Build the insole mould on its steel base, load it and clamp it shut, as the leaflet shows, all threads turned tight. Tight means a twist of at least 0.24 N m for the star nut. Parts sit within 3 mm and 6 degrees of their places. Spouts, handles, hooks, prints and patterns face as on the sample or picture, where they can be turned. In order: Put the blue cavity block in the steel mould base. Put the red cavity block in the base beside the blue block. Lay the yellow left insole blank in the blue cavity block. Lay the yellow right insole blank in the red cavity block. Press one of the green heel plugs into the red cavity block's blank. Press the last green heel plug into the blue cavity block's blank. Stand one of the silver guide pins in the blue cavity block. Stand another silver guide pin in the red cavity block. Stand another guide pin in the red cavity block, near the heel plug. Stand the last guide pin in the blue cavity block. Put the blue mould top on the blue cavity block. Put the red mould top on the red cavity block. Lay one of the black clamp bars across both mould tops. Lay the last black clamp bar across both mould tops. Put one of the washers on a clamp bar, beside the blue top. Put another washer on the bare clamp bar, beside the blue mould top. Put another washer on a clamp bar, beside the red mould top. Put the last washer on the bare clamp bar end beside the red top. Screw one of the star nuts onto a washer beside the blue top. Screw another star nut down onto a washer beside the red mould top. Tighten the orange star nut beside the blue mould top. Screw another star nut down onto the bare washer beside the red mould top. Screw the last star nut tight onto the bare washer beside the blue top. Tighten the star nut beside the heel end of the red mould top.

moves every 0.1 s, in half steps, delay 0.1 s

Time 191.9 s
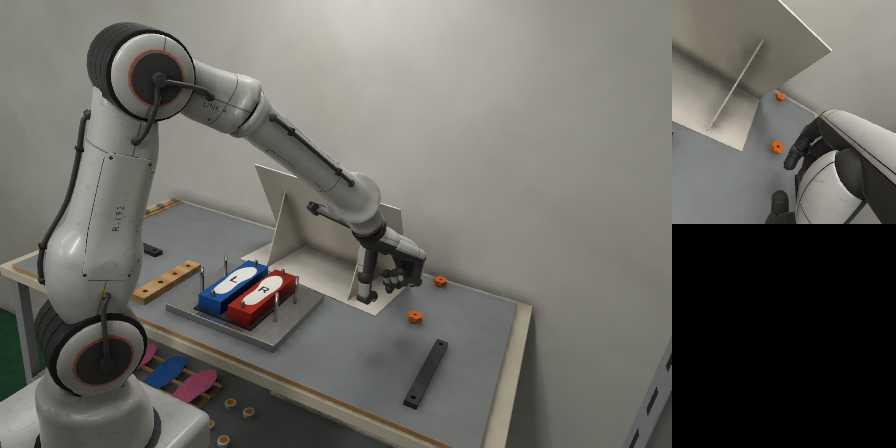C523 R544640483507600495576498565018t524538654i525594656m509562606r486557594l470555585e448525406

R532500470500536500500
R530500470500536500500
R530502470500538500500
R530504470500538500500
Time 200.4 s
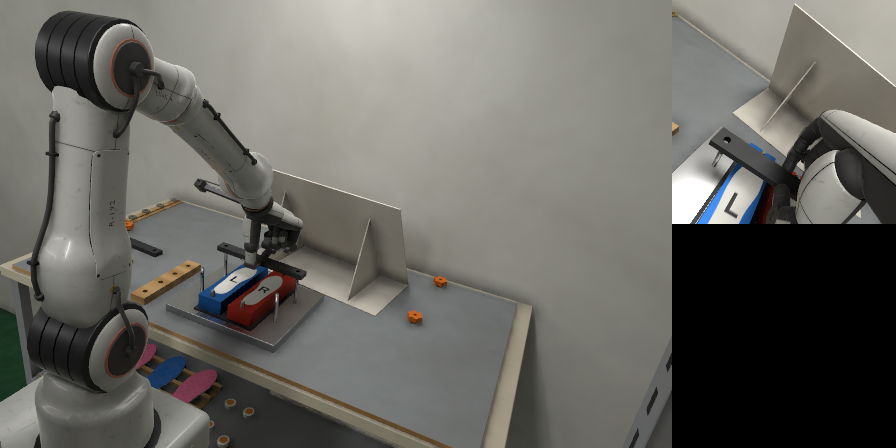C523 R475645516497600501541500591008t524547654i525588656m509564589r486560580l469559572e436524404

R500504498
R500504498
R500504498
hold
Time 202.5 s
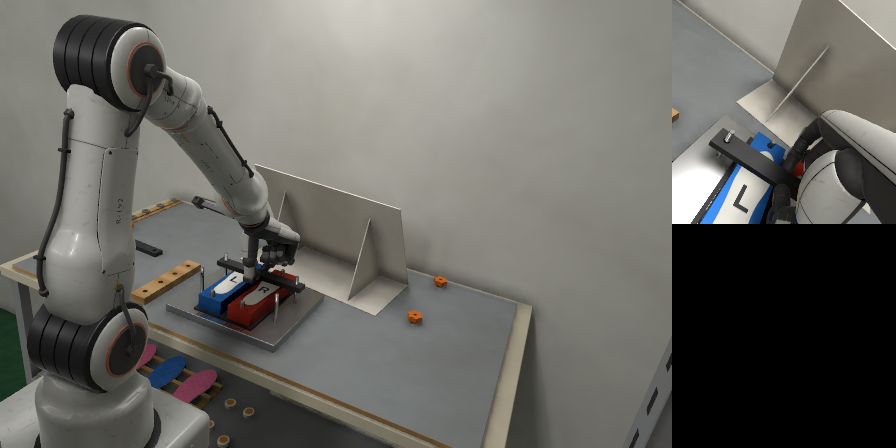C523 R475653516500600500542500591008t524547654i525588656m509564589r486560580l469559572e437524409

R500502498t502515493i503484492r500501499
Rt501505498i501494498
R501500496t500499500i500501500r500499500
Rr500499500
Rt500498500i500502500
Rt500498500i500502500
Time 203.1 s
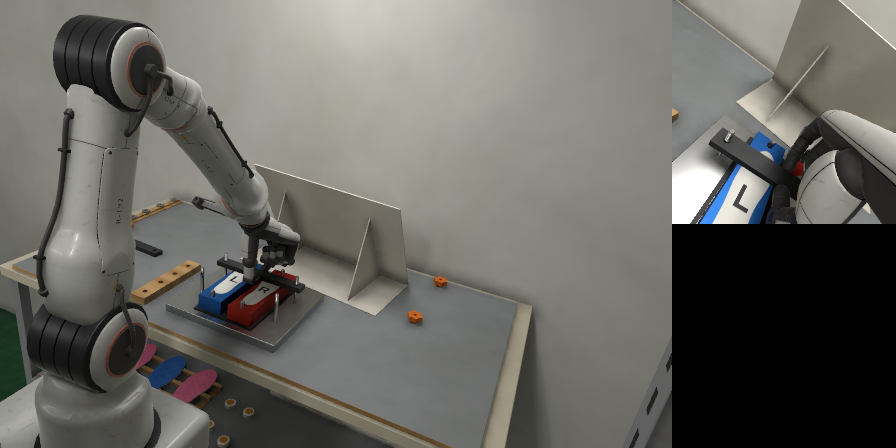C523 R475653516500600500542500591011t524545654i525590656m509564589r486559580l469559572e437524409

Rt500494501i499505500m500499503r500500502l500499502
Rt500494500i499505500m500499508r500497504
Rt500496500i499503500m500497511r500498508l501497507
Rm500498510l501499504
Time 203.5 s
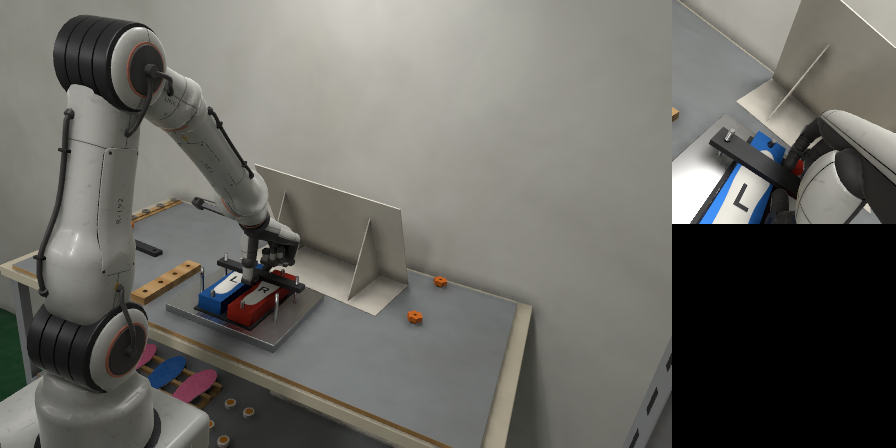C523 R475654516500600500542500591019t524539654i524595656m509562597r486557584l469558576e438524409

Ri500499500m499500508r500500504l501498507
Rr500500503l501499506
Rm500501503r500500503l501498504
Rr500500503l501500502
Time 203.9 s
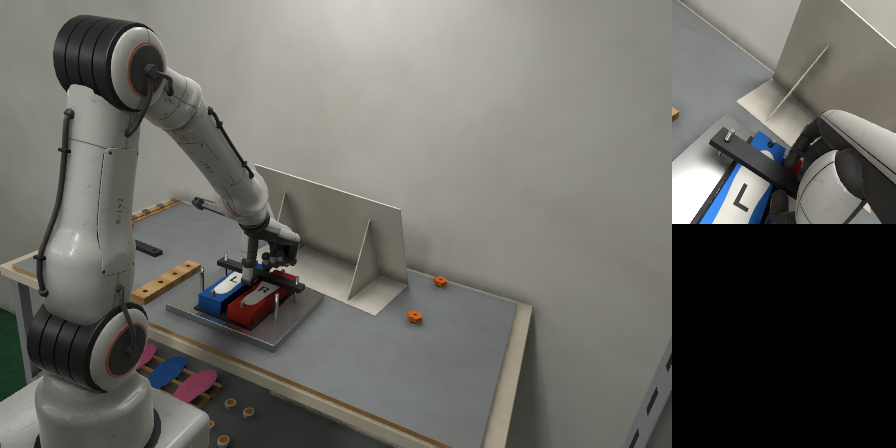C523 R475654516500600500542500591019t524539654i524595656m509562604r486557590l470555583e438524409

R500496500m500500501r500500503l500500501
R500484500r500500503
R498468501
R491450512500502500500
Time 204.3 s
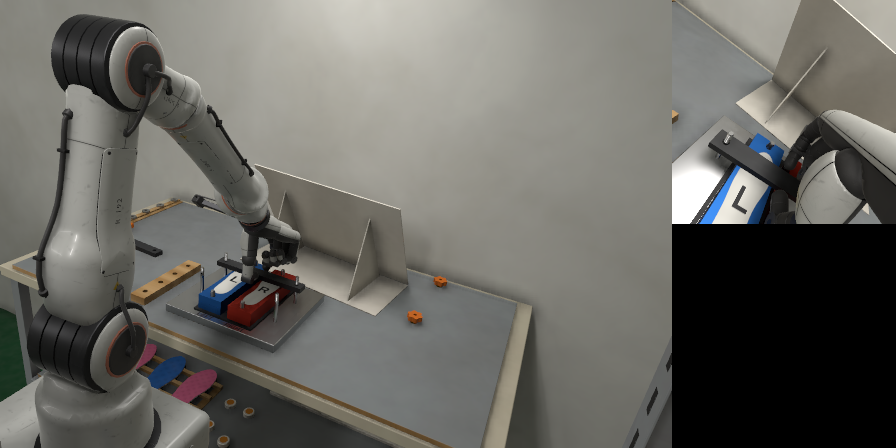C523 R475650517499600500542500591018t524539654i524594656m509562605r486557593l469555584e437524407

R483442529500504498500
R481444537
R482456533500502500500
R490474518500502500500
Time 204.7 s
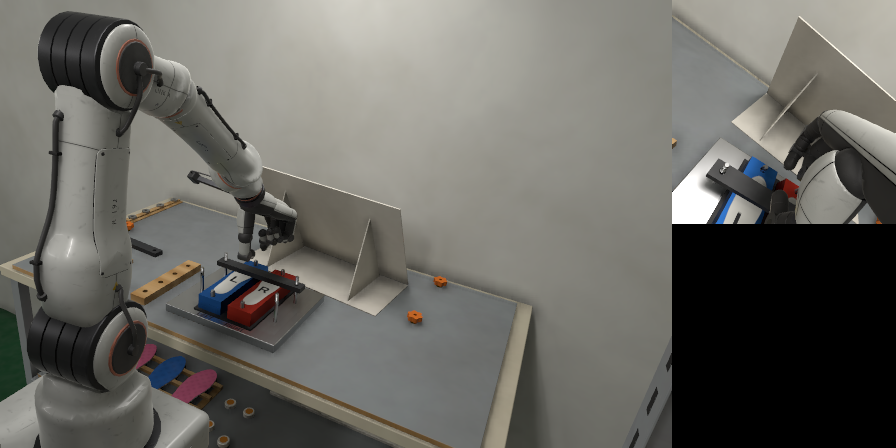C523 R471639523500600501544499590018t524539654i524594656m509562605r486557594l469555584e435524405

hold
hold
hold
hold
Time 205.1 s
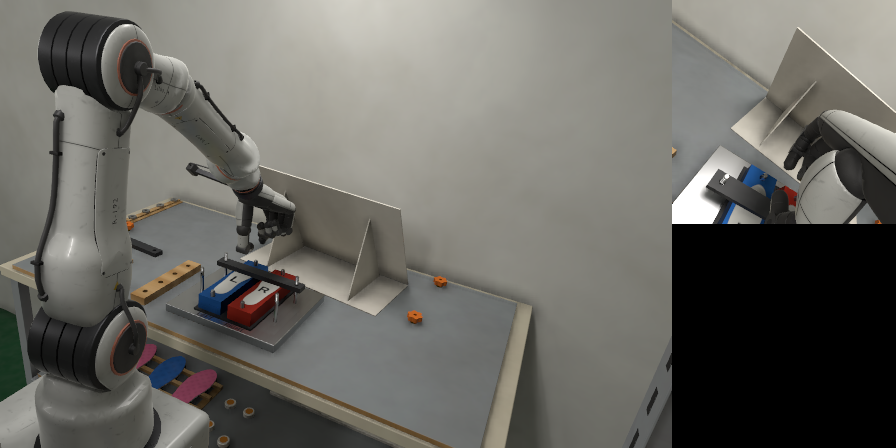C523 R471638524501600501544499590018t524539654i524594656m509562605r486557594l469555584e435524406

hold
B500505500
B500514500
B500524499
B500533499
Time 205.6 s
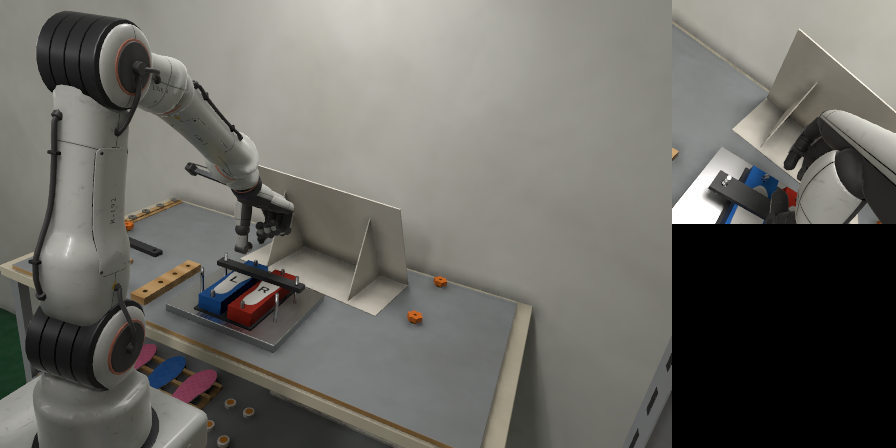C523 R467638526500600501544499590018t524539654i524594656m509562605r486557594l469555584e430524408

B500542499
B501550500
B501556499
B501560499
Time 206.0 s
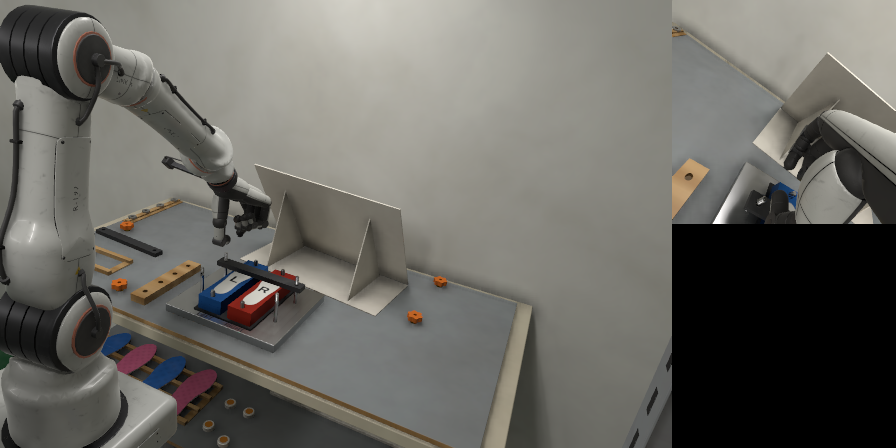C523 R451638534500600501545499590018t524539654i524594656m509562605r486557594l469555584e412524417

B500565499
B500567499
B500569499
B501569499
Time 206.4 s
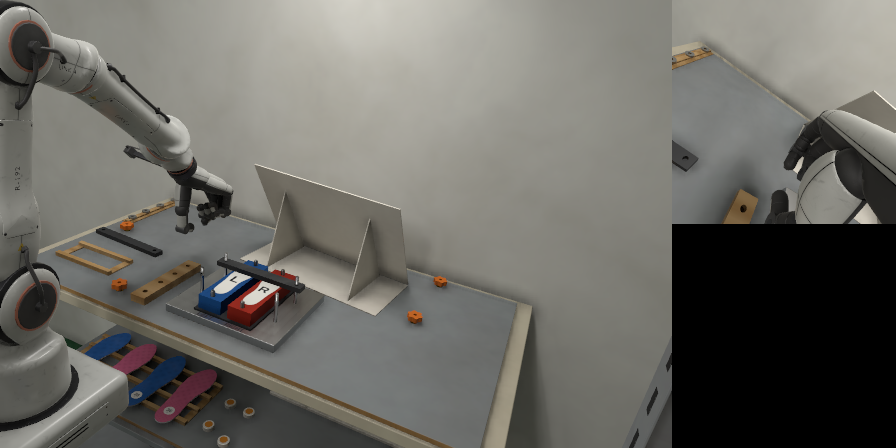C523 R425638546500600501545499589018t524539654i524594656m509562605r486557594l469555584e385524429

B501566499
B501563499
B500560499
B500554499
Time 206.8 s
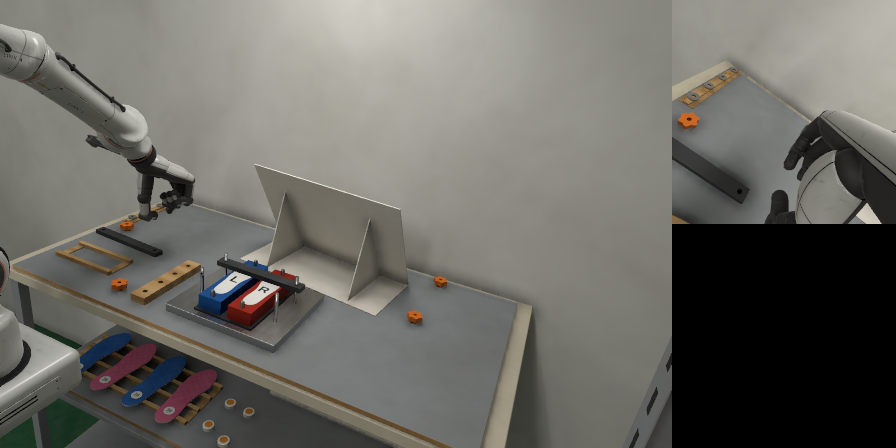C523 R400638558501600501545499589018t524539654i524594656m509562605r486557594l469555584e360524441

R500498498 B500546499
B501538499
B501529499
B500520500
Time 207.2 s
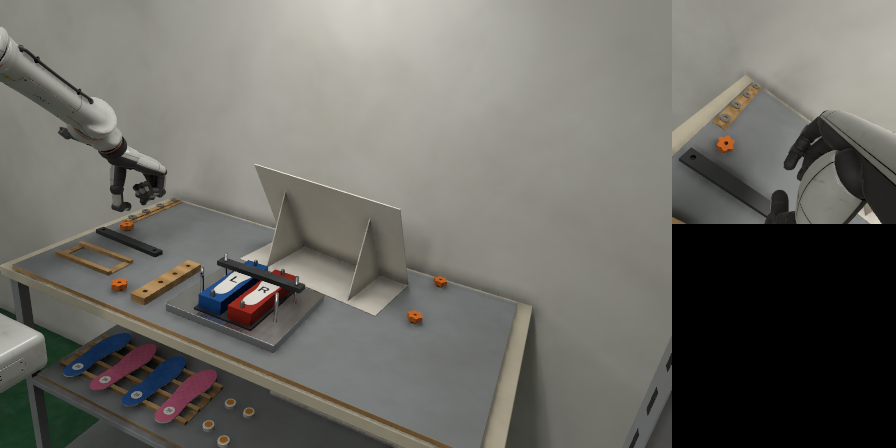C523 R382638567501600500546499589018t524539654i524594656m509562605r486557594l469555584e345524448

B500510500
hold
hold
hold
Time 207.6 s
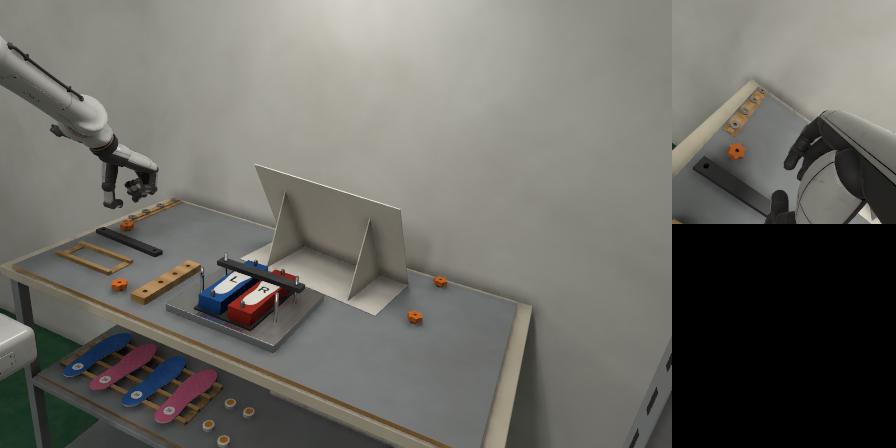C523 R380638568501600501546499589018t524539654i524594656m509562605r486557594l469555584e343524449

hold
R498524501
R497552503
R495578505500502500500
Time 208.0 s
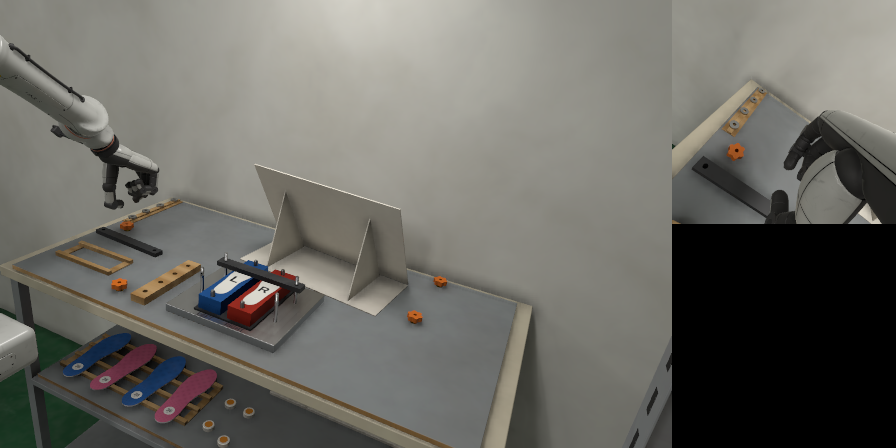C523 R380642568501600500546499589018t524539654i524594656m509562605r486557594l469555584e344524453

R492584506500502500500
R493580504
R496560501
R498532500
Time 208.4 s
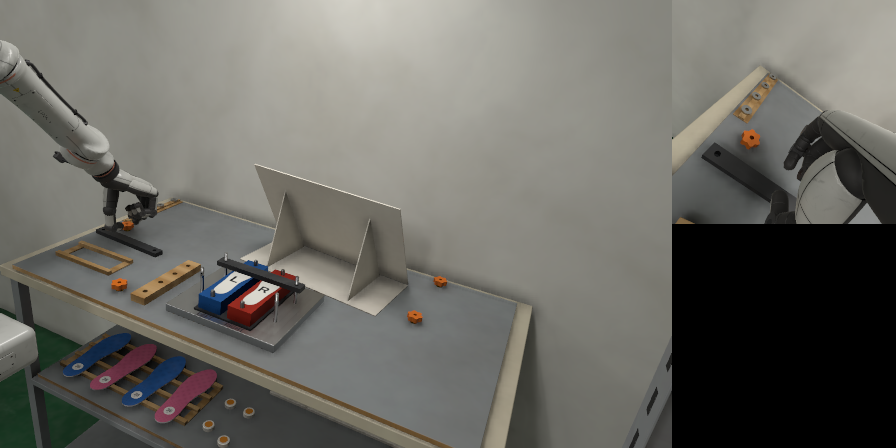C523 R378659570501600500546500589018t524539654i524594656m509562605r486557594l469555584e346527464

hold
hold
hold
hold
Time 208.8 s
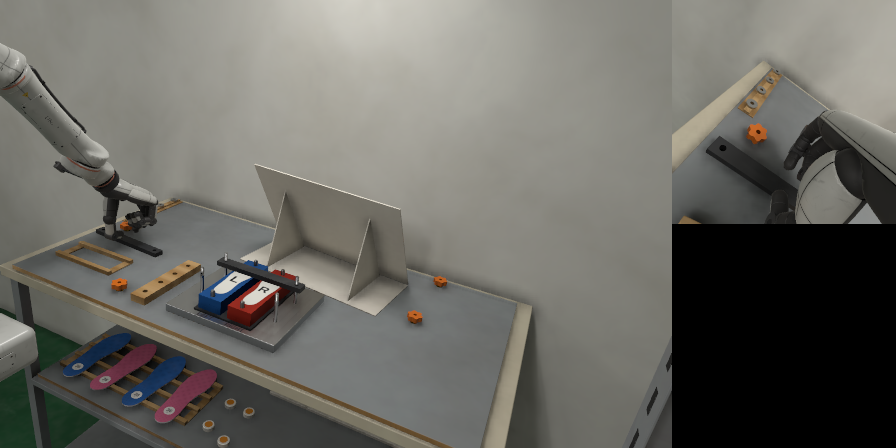C523 R378661570501600500546499589018t524539654i524594656m509562605r486557594l469555584e346528465

hold
hold
R503498497
hold
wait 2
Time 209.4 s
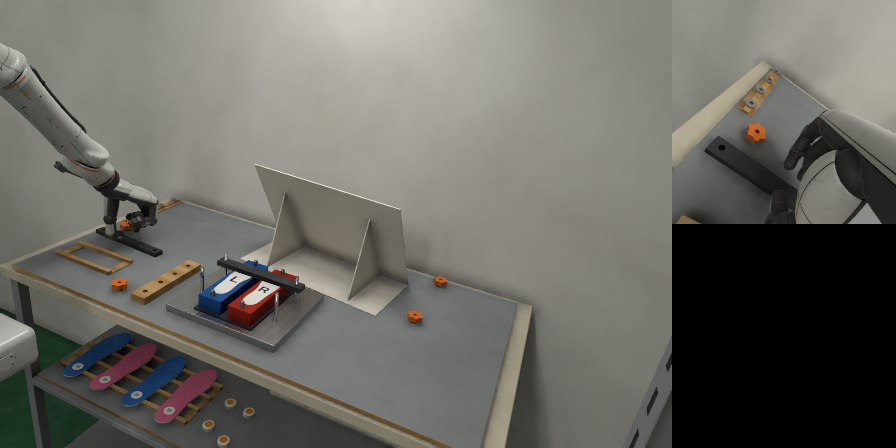C523 R379661570501600500546499589018t524539654i524594656m509562605r486557594l469555584e346528465

R500500498
R500504500
R500508500500502500500
R500510498
R500510498500500500500
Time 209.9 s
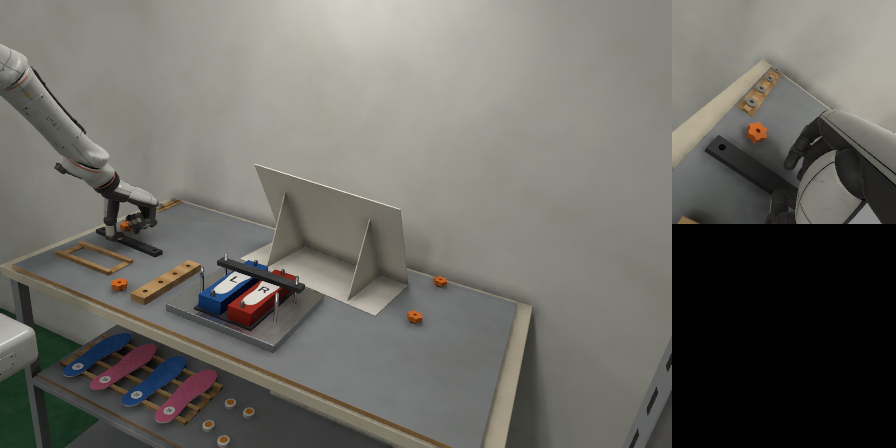C523 R379663570501600500547499588018t524539654i524594656m509562605r486557594l469555584e347528466

R500510498
R500510498
R499510498
R499508498
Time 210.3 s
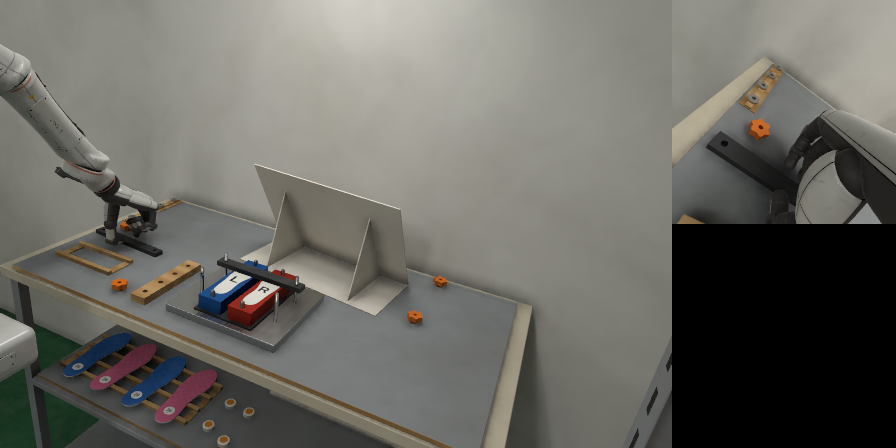C523 R379666570501600500547500588018t524539654i524594656m509562605r486557594l469555584e347529468

R500508498
R500508498
R500506498
hold
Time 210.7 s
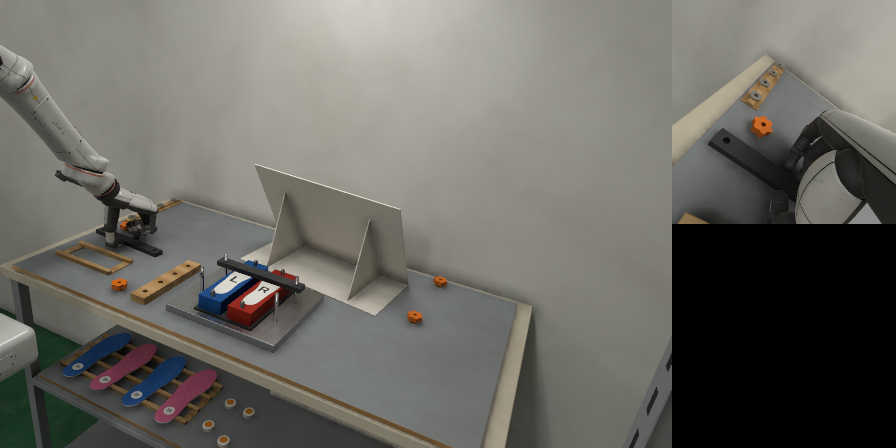C523 R379668570501600500547499588018t524539654i524594656m509562605r486557594l469555584e348529470

hold
Rt500503500i500497500
Rt500508500i501492500
R503498497t500511500i501489500
Rt500501499i500498499
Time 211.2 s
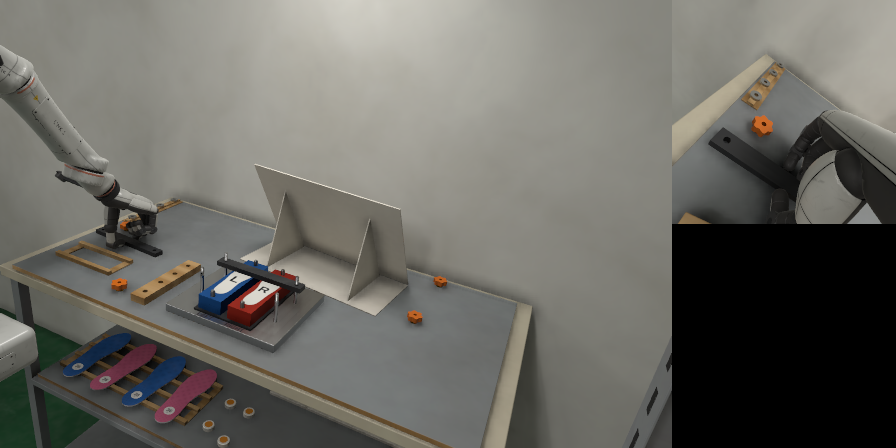C523 R379668570501600500547499588011t524543655i525589657m509562605r486557594l469555584e348529469

Rt501506496i501494496m500500497r500501497l501501498
R500500498t502515492i503486491m500500495r500500496l501501496
Rt502520491i503482490r500500496
Rt502518492m500500495r500500496l501501496
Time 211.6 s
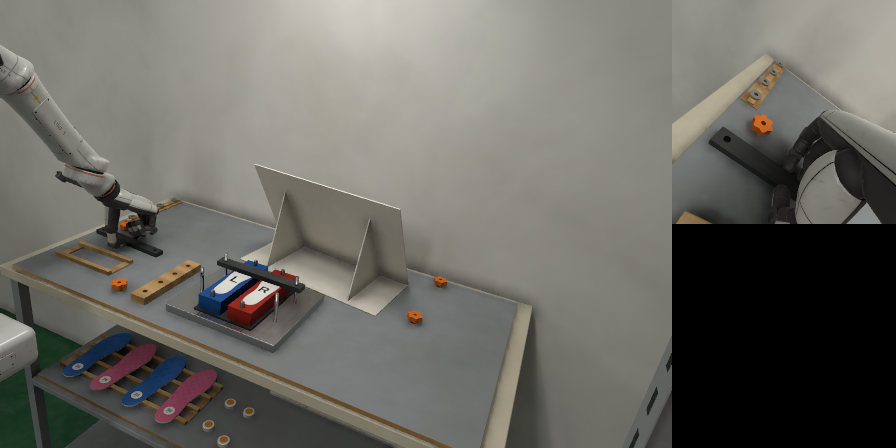C523 R379668570501600500547499588008t525546653i525588655m509562601r486557590l470556581e348529470

Rt502521491i504480490m500500496r500500496l501501497
Rm500500496r500500496l501501497
Rm500500496r500501496l500501497
Rm500500496r499501496l500501497
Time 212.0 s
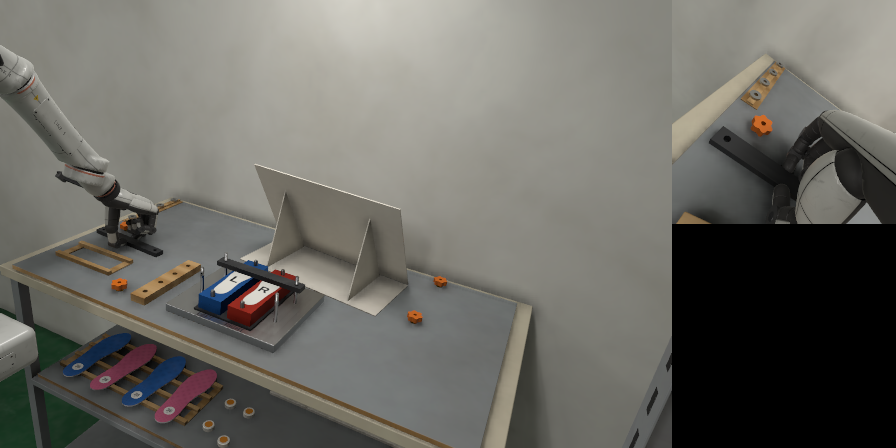C523 R379668570501600500547499588007t525547654i526588656m509562596r486557586l470557577e348529469

Rm500500496r499501496l500501497
R500494498m500501496r499501497l500501497
R502478499
R502460499i503479489m500502498r500502498l500501498
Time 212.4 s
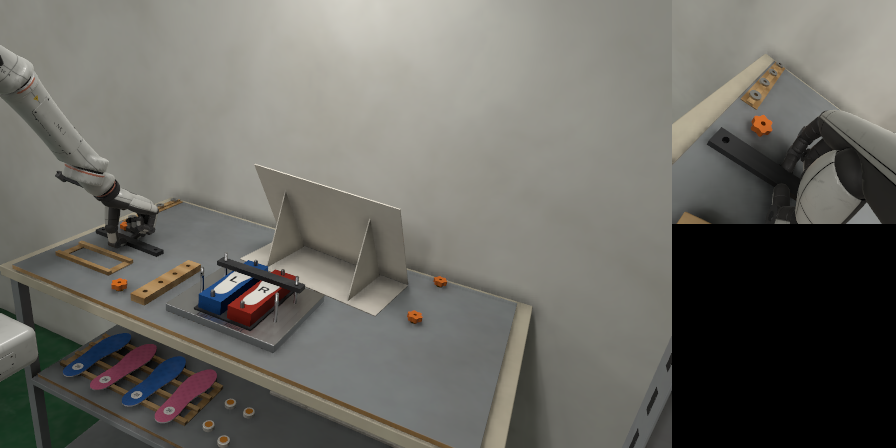C523 R379667570501600500547500588008t525547654i526588656m509563591r486558581l469559573e347529468

R505446497
R511436490
R518430486m500500499r499502499
R521430482
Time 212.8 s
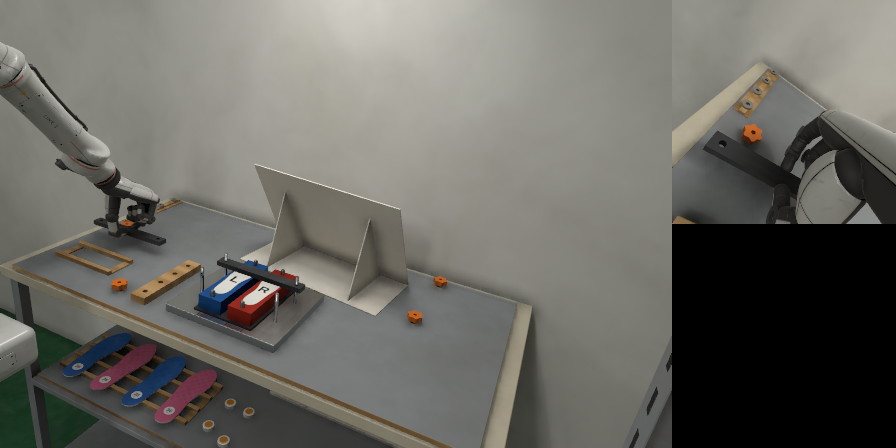C523 R381656569501600500547499588008t524547654i528587657m509564590r486560580l469560572e346526459

R534432469500498500500
R554432455
R571444441
R581460435
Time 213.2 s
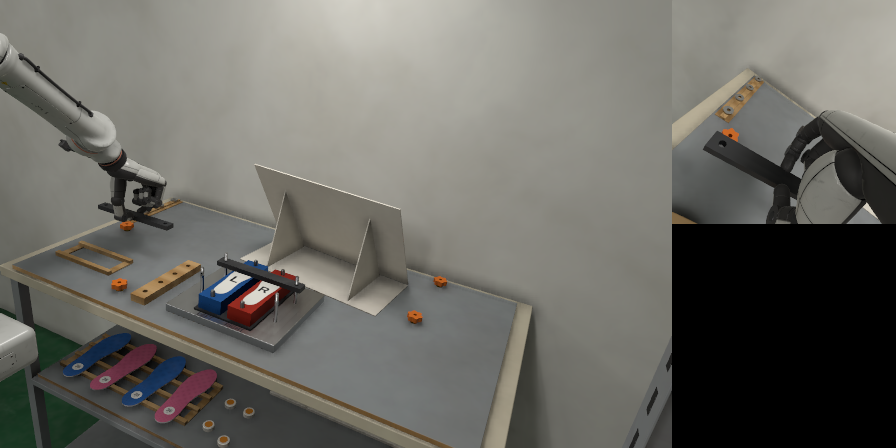C523 R389642561501600501546499589008t524547654i528587657m509564589r485561579l469560572e343524447

R586476430498498501500
R589486428
R589494426
R587496426
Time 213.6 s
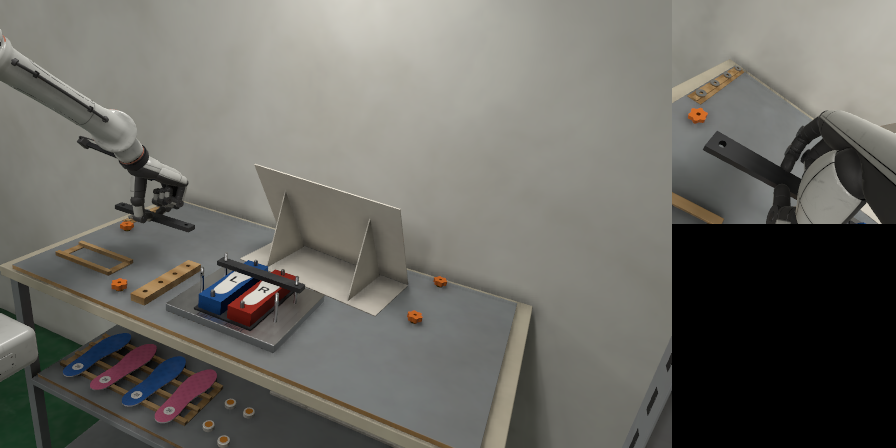C523 R410638544500600500545500589008t524547654i528587657m509564589r485561579l469560572e343523443

R589496426499498498500t504520490
R589498426
R587498428498498500500
R587498428
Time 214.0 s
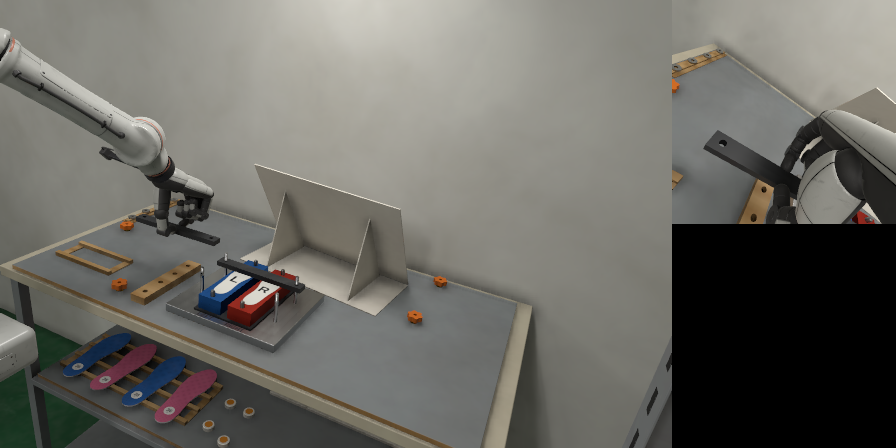C523 R426638530500600501544499590008t525546654i528587657m509564589r485561579l469560572e347523443

R587498428
R587498428498498500500
R587498428
R587500428
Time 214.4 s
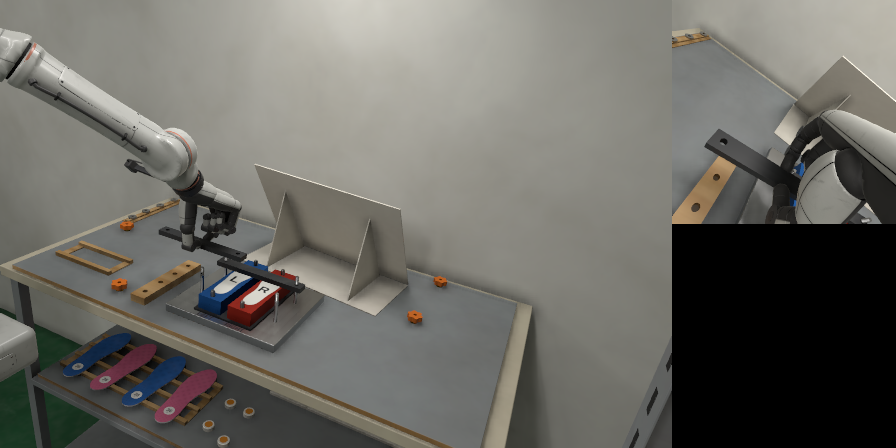C523 R447638513499600501543500590008t525546654i528587657m509564589r485561579l469560572e355525445

R582502429
R582504431
R567512444
R544520463498498500500
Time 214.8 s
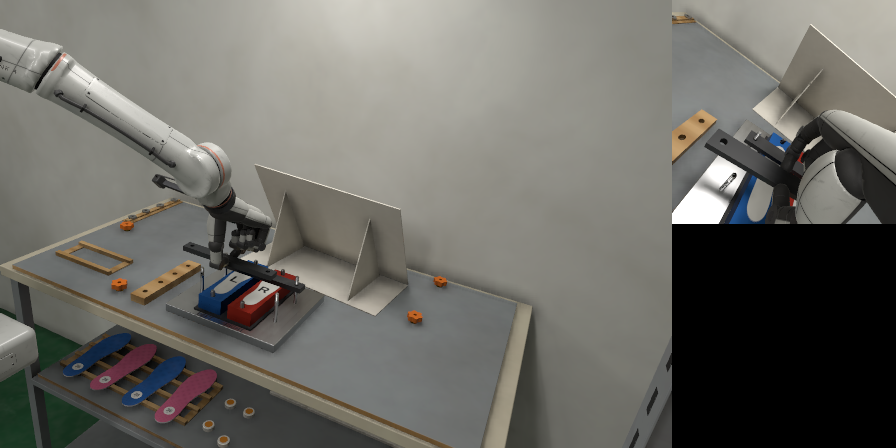C523 R463640500499600500543500590008t525546654i528587657m509564589r485561579l469560572e367528444

R521516480
hold
hold
hold
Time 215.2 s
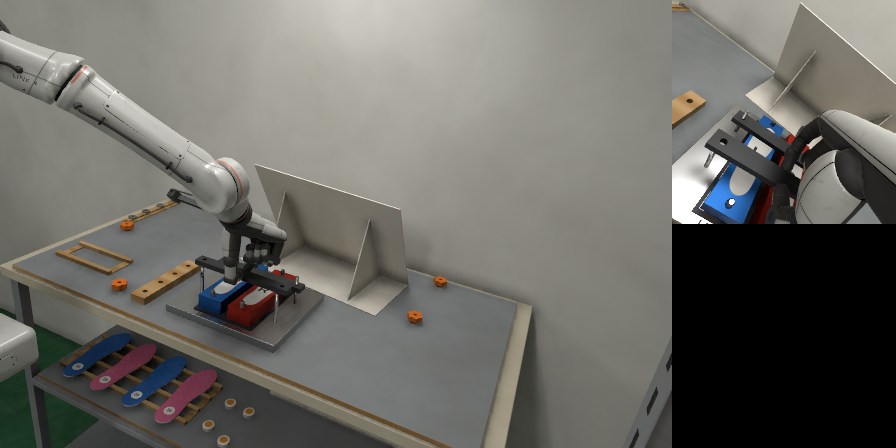C523 R467643496499600500542501591008t525546654i528587657m509564589r485561579l469560572e371529444

hold
hold
R496496501t504521490
hold
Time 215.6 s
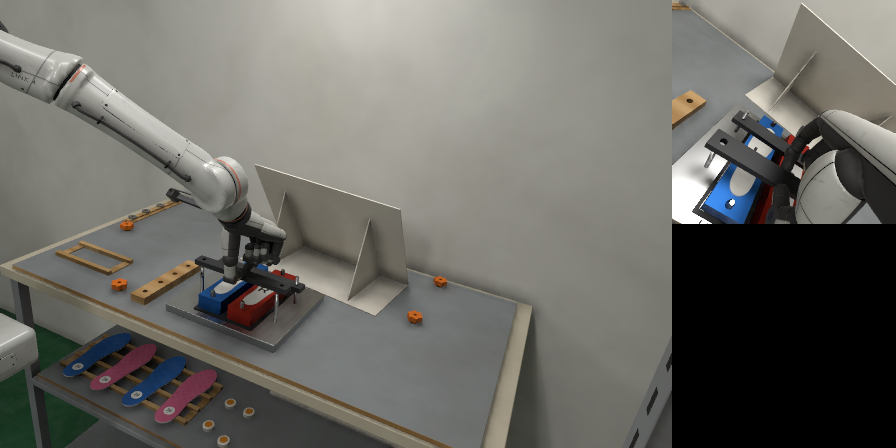C523 R467643496499600500542501591008t525546654i528587657m509564589r485561579l469560572e370529444

R496496501
hold
hold
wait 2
R495496497499502498500
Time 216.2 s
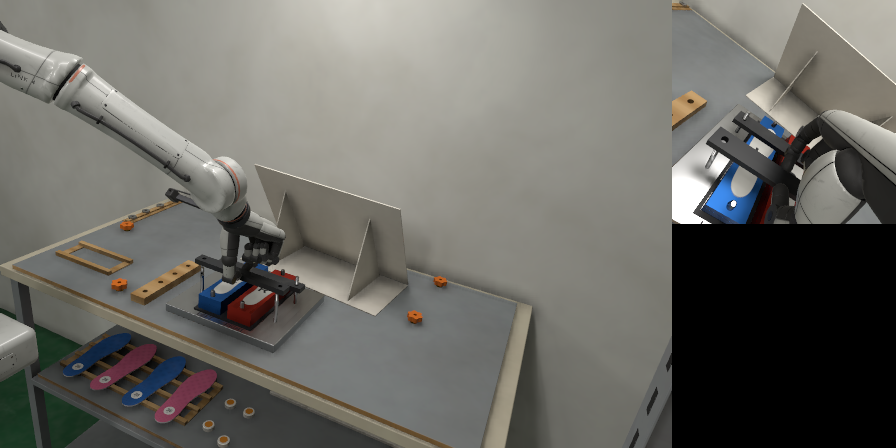C523 R467643496499600500542501591008t526546654i528587656m509564589r485561579l469560572e370529445

R493498494
R491498494499502498500
R495498495
R497500497499500498500
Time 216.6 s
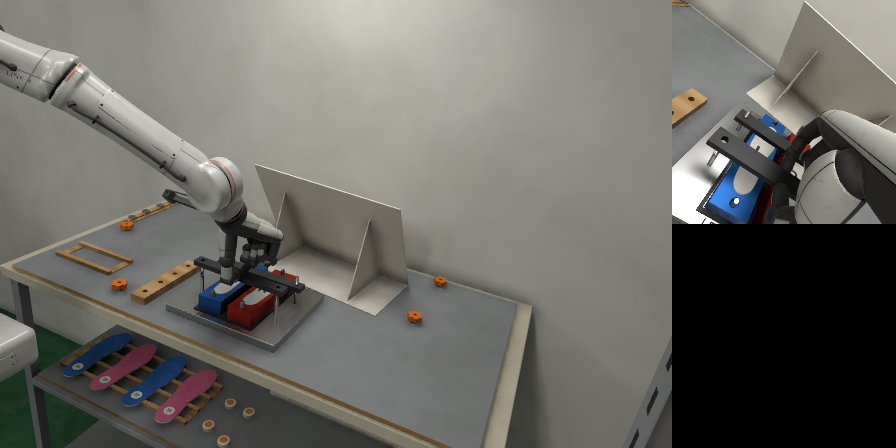C523 R466644495501600498543501590008t526546654i528587656m509564589r485561579l469560572e368528444

R497504497
R496506499
R498506500
hold
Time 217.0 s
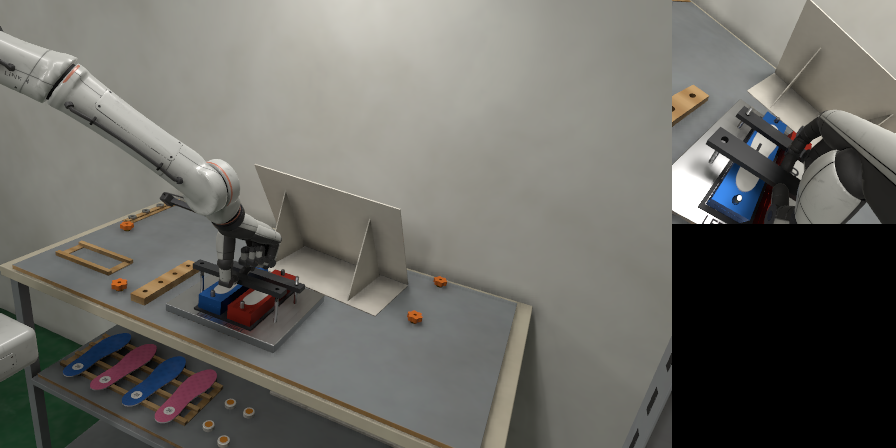C523 R466646495502600498543501590008t526546654i528587657m509564589r485561579l469560572e369528444

hold
hold
hold
hold
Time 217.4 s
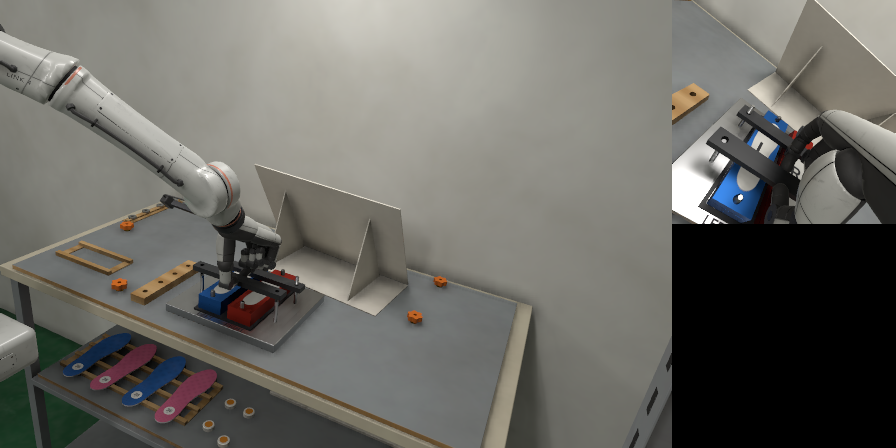C523 R466646495502600498543501590008t526546654i528587656m509564589r485561579l469560572e369528444

R498498500
R498502500
R498506500
R498508500
R498508500
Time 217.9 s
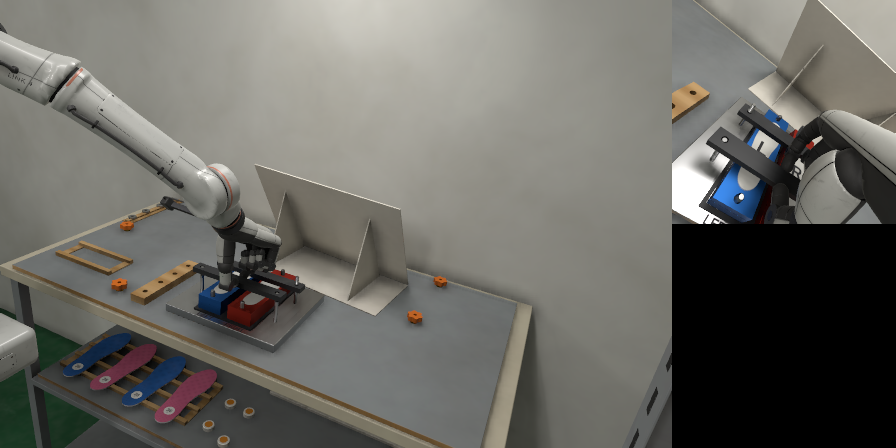C523 R466648495502600498543501590008t526546654i528587656m509564589r485561579l469560572e370529445

R498506500
R498506500
R498506500
R498506500
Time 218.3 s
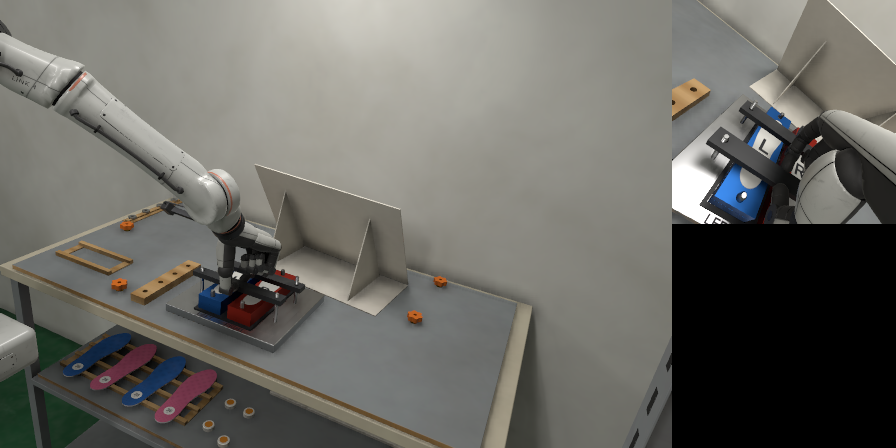C523 R466650495502600498543501590008t526546654i528587656m509564589r485561579l469560572e371529445

R498506500t504521490
R496506499
R496506499
R498502500
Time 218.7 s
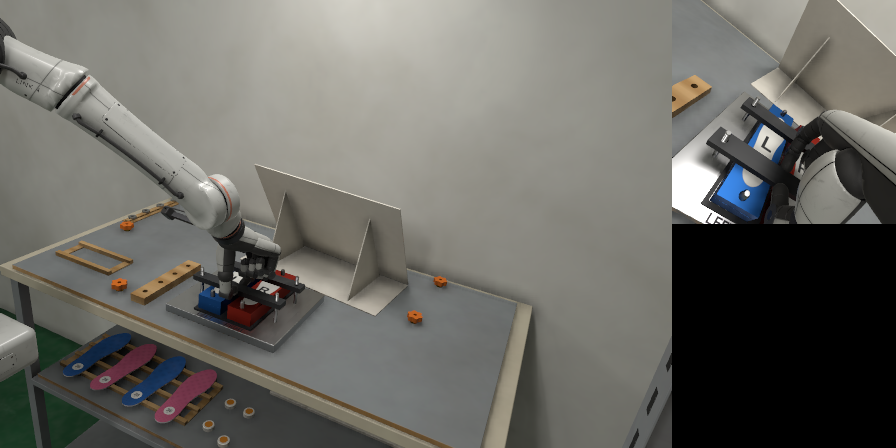C523 R466653495502600498543501590008t527546654i528587657m509564589r485561579l469560572e372530445

hold
R499498498
hold
R498502500t503519492i501480489
R498500500t501509497i500491496
Rt501500500i501500500
